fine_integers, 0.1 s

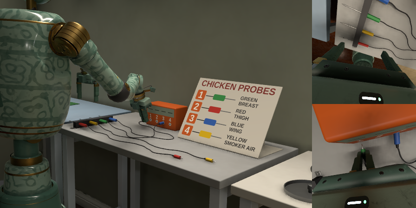R 608 -119 38, 34 -4 -94, -12 -99 -1, 11. L 404 79 152, 0 1 -100, 0 -100 -1, 110. Base. Camera -872 -1364 461, 77 61 -17, 62 -78 1
60850,-11945,3796,30745,-1883,5347,1150,40450,7886,15153,-31352,-7,66,11000,0,0,0

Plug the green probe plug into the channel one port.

61379,-12068,3839,30740,-1899,5340,0,40446,7871,15156,-31349,-8,61,11000,4,0,0
